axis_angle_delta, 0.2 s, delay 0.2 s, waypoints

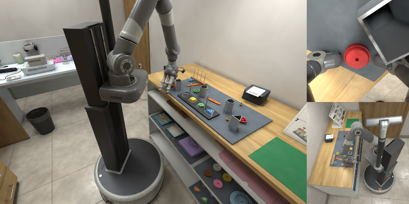R 285 354 19, 0 0 -100, -31 -95 0, 48, tips 0 -36 158, 30 124 157, 0 35 161, -30 125 157. Base. Camera 406 -704 605, -20 79 -58, 97 23 -2

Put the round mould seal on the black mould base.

position: -0.1 0.0 -0.2; rotation: 0.05 0.43 -0.90 0.4; gripper: 4.1; thumb: 0.0 0.3 0.0; index: 0.0 0.0 0.0; middle: 0.0 -0.5 -0.1; ring: 0.0 0.0 0.1
base: 0.0 0.0 0.0
